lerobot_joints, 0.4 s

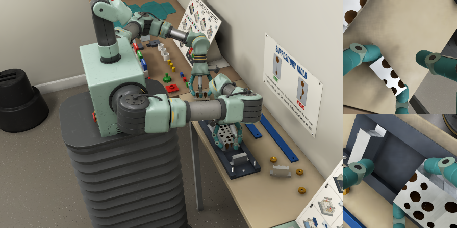R joints 79 6 -107 96 -144 123 141, 417 -60 53, 0 -44 -90, 0 90 -44, 69, tips 0 -43 146, 37 20 146, -37 20 146. L joints 70 63 -92 93 -97 80 -112, 425 323 46, -16 -39 -91, -34 -84 42, 54, tips 0 31 145, 34 -15 146, -34 -15 146. Torso joints 455. Base. Camera -49 -1193 1164, 16 78 -61, 96 -28 -10
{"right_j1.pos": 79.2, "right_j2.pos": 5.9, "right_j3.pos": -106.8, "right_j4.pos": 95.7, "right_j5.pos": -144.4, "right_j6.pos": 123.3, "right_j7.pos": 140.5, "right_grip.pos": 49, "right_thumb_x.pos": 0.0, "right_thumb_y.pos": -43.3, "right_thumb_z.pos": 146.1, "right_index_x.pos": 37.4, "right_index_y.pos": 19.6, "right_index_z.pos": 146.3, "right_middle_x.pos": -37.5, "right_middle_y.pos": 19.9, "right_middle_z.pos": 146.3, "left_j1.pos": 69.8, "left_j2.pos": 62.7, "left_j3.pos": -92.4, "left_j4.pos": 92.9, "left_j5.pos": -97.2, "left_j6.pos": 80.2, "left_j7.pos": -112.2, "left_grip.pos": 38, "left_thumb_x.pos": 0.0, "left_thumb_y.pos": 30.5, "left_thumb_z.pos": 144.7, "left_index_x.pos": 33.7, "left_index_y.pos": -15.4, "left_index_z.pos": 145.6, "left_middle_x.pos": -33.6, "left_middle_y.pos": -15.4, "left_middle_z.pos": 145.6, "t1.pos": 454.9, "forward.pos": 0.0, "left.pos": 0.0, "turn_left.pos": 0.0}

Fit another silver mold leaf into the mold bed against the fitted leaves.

{"right_j1.pos": 80.4, "right_j2.pos": 6.2, "right_j3.pos": -106.3, "right_j4.pos": 96.6, "right_j5.pos": -143.7, "right_j6.pos": 124.0, "right_j7.pos": 140.3, "right_grip.pos": 59, "right_thumb_x.pos": 0.0, "right_thumb_y.pos": -50.0, "right_thumb_z.pos": 147.2, "right_index_x.pos": 44.0, "right_index_y.pos": 25.1, "right_index_z.pos": 146.9, "right_middle_x.pos": -44.1, "right_middle_y.pos": 25.3, "right_middle_z.pos": 146.9, "left_j1.pos": 75.4, "left_j2.pos": 64.1, "left_j3.pos": -91.0, "left_j4.pos": 98.6, "left_j5.pos": -98.2, "left_j6.pos": 85.6, "left_j7.pos": -107.4, "left_grip.pos": 28, "left_thumb_x.pos": 0.0, "left_thumb_y.pos": 30.1, "left_thumb_z.pos": 144.5, "left_index_x.pos": 22.5, "left_index_y.pos": -12.7, "left_index_z.pos": 142.9, "left_middle_x.pos": -22.2, "left_middle_y.pos": -12.7, "left_middle_z.pos": 142.8, "t1.pos": 455.0, "forward.pos": 0.0, "left.pos": 0.1, "turn_left.pos": 0.0}
